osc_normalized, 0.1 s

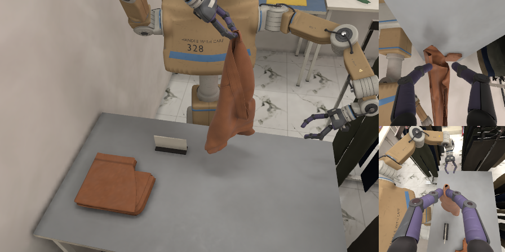R 376 60 691, -5 70 -71, 98 -11 -18, 0, tips 0 -5 147, 0 12 148. L 427 375 272, -3 -79 -61, 100 -5 0, 39, tips 0 28 146, 0 -27 147. Base. Camera 1207 -50 1177, -67 -3 -74, -1 100 -4

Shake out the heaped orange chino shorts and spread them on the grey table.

[0.004, -0.004, -0.001, -0.018, 0.043, -0.095, 1.00, 0.000, 0.000, 0.000, 0.000, 0.000, 0.000, 0.000, 0.000, 0.000, 0.000, 0.000, 0.000, 0.37, 0.000, 0.000, 0.000, 0.000, 0.000, 0.000, 0.000, 0.000, 0.000]
